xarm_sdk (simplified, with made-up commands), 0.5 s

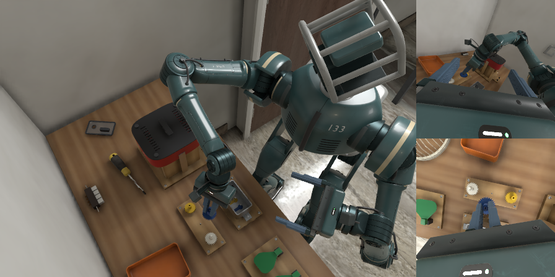R 486 -110 113, 34 4 -94, 14 -99 0, 13. L 384 68 294, 25 -97 -7, -95 -26 17, 110. Base. Camera 729 133 1090, -38 -35 -85, -63 77 -4
right.set_servo_cartesian([485.9, -109.9, 112.5, 179.8, -20.0, 7.9])
right.set_gripper_position(99)
left.set_servo_cartesian([383.9, 68.3, 293.5, 112.7, -79.7, -8.0])
left.set_gripper_position(850)
base.move(0.0, 0.0, 0.0)

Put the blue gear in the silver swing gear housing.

right.set_servo_cartesian([398.0, -62.8, 106.9, 179.3, -19.8, 12.1])
right.set_gripper_position(4)
left.set_servo_cartesian([383.8, 68.2, 293.6, 112.8, -79.7, -8.1])
